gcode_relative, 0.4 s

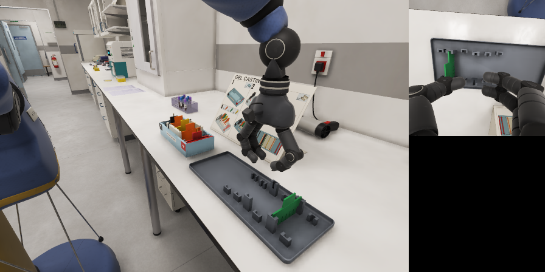R 583 -720 125, -1 -1 -100, 12 99 -1, 32, tips 0 -34 160, 15 21 161, -15 21 161. Base. Camera 199 -951 397, 58 70 -42, 77 -64 -1

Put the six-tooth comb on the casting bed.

G91 G1 X-9.3 Y-69.1 Z-16.6 A-0.3 B0.2 C-0.4 S18.5
M100 (thumb) 0.0 9.0 -0.1
M100 (index) 0.0 -5.4 0.2
M100 (middle) 0.0 -2.2 0.2
